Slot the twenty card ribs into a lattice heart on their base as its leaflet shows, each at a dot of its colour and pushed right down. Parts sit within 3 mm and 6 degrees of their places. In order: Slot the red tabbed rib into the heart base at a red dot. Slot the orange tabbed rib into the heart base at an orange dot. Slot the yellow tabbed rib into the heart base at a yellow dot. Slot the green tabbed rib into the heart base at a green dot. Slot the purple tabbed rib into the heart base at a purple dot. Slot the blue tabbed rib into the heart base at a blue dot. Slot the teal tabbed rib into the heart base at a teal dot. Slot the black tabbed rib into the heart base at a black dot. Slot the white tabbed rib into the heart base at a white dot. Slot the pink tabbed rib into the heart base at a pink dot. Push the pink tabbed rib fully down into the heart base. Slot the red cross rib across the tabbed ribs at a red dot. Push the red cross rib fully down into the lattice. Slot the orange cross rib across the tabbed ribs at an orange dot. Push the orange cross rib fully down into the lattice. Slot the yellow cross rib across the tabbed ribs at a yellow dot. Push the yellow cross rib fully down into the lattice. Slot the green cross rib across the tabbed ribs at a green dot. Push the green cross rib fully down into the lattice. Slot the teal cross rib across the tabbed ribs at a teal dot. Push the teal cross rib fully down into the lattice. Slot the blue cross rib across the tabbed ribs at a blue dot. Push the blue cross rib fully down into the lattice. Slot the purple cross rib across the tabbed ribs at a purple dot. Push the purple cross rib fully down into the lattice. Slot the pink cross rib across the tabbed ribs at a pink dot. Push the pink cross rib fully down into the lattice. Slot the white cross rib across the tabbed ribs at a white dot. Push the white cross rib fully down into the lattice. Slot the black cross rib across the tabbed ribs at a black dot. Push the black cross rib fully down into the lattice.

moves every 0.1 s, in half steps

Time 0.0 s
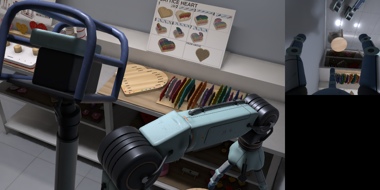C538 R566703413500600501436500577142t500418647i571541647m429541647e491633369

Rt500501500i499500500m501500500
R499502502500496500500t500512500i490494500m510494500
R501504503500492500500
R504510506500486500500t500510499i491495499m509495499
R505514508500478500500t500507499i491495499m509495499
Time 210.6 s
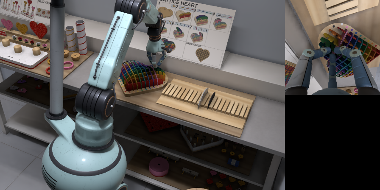C538 R517752639507600501405507470006t500488644i509505643m491505643e488645570

R566482448500526500500t500498502i503501503m498501503
R581490438500532500500t500497502i504502503m497502503
R581498437500534500500t500495503i506504504m495503504
R581500437500532500500i503502502m497502502
R582500435500532500500
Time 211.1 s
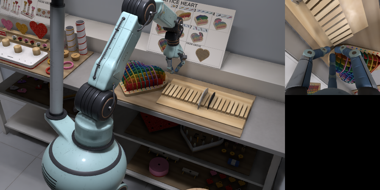C538 R537750624506600500400506497013t500485646i513507646m488507646e495642561

R585500434500534500500
R582500435500534500500
R584500435498534499500
R584500435498534499500
R582502435500532500500
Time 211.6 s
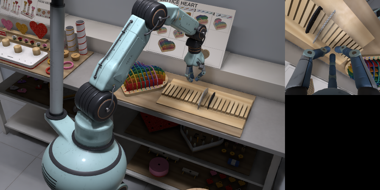C538 R563751605505600498405505532015t500485647i513508647m487508647e505643555

R570508445500528500500
R552520458500522500500
R533530476500512500500
R512534492
R503530499
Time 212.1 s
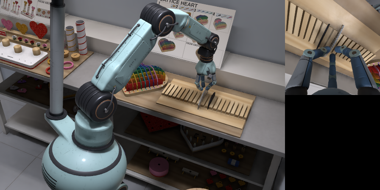C538 R573757597504600498410504544015t500485647i513508647m487508647e513648552

R499518502
R499510502
hold
hold
hold
R500510500
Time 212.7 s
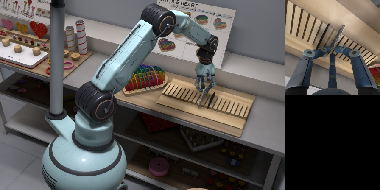C538 R573759597504600498410505544015t500485647i513508647m487508647e513649553

R500520500501502498500
R500524500
R499522502
R500516500
R500510500
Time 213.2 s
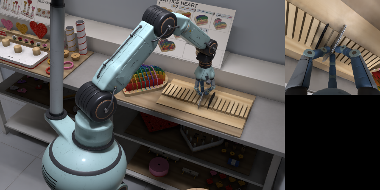C538 R573764597505600498411505545015t500485647i513508647m487508647e514651554

hold
R500502500
hold
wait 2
Rt500505500i496497500m505497500
hold
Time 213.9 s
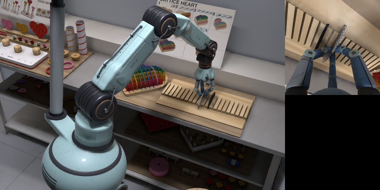C538 R573765597505600498411505545010t500487647i512507647m489507647e515652554

Rt500505500i495497500m505497500
Rt500500499i495497500m506497499
Rt500500499i500500499m506496499
Rt500506498i495497497m505496497
Rt500510496i491494494m509494493
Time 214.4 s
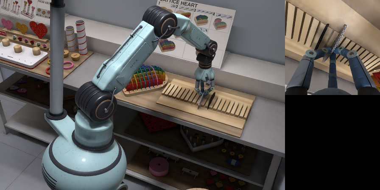C538 R573765597505600498411505545003t500488647i508505646m494505647e515651554

Rt500513494i486492491m513492490
R500492500
R500480500t500512494m512492492
R500460500
R500434500
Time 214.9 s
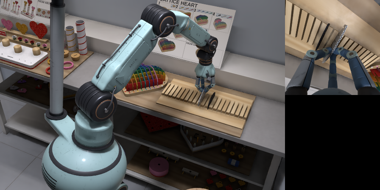C538 R573759597505600498411505545001t500490646i507505645m495505646e513649553

R494416504500498500500
R484406513497494501500
R463426529497484501500
R441456550500474500500
R425484564500470500500
